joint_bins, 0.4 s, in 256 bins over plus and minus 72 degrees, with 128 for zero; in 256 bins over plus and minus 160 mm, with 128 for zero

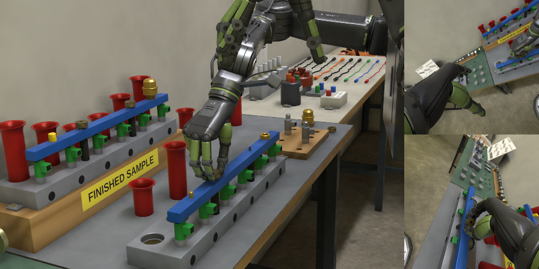R joints 100 8 -100 96 81 -47 32, 423 147 130, -2 0 -100, 46 89 -1, 18, tips 16 29 124, 24 62 125, 6 63 126, -10 40 59, -21 40 53. L joints 129 85 -64 118 104 -114 36, 282 384 395, 0 0 -100, -100 0 0, 96, tips 15 12 123, 21 -106 124, 4 -106 125, -13 -107 122, -28 -104 102. Torso joints 415. Base. Camera 197 1099 519, 24 -92 -30, -97 -24 -4

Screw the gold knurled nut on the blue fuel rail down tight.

123 112 135 131 96 74 216 6 128 131 126 128 127 127 128 127 127 128 129 126 128 129 126 116 127 141 128 128 127 128 255 128 128 128 128 128 128 128 128 128 128 128 128 128 128 128 128 128 128 128
